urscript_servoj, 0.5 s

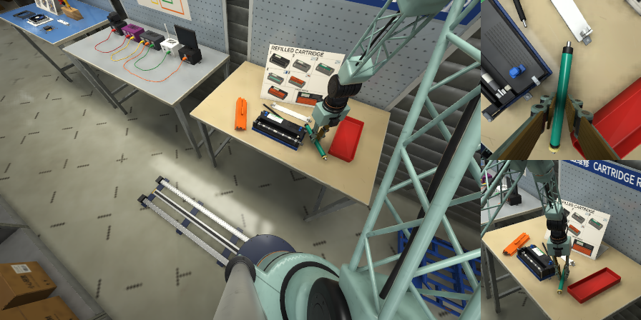R joints -17 46 115 -19 18 -10, 715 171 32, 7 -8 -99, 70 -70 11, 23. Torso joints 148. Camera 35 245 759, 41 25 -88, 53 -85 0
servoj([-0.2915, 0.7978, 2.0127, -0.3358, 0.3063, -0.1756])
rq_move(222)
set_torso([0.148])

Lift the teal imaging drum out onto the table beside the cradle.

servoj([-0.2914, 0.7976, 2.0134, -0.3372, 0.3051, -0.1747])
rq_move(200)
